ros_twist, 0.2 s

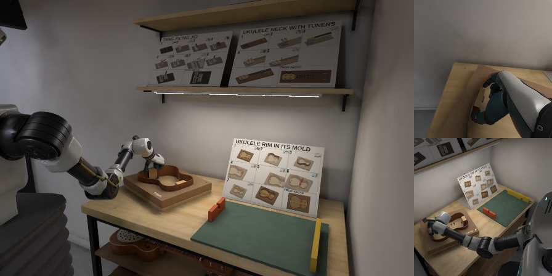R 684 -283 957, 31 30 -90, 70 -71 1, 46, tips 14 5 124, 15 88 125, 6 43 68, -10 41 60, -22 40 55. Base. Camera -586 -610 1414, 98 2 -21, 3 -100 0

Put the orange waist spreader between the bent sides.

twist: {linear: {x: 0.000, y: 0.000, z: 0.000}, angular: {x: 0.00, y: 0.00, z: 0.00}}
gripper: {position: 0.044}
thumb: {thumb_x: 0.000, thumb_y: 0.000, thumb_z: 0.000}
index: {index_x: 0.000, index_y: -0.006, index_z: -0.001}
middle: {middle_x: 0.000, middle_y: -0.001, middle_z: 0.018}
ring: {ring_x: 0.000, ring_y: 0.000, ring_z: 0.021}
little: {little_x: 0.004, little_y: -0.006, little_z: 0.016}
cmd_vel: {linear: {x: 0.000, y: 0.000}, angular: {z: 0.00}}
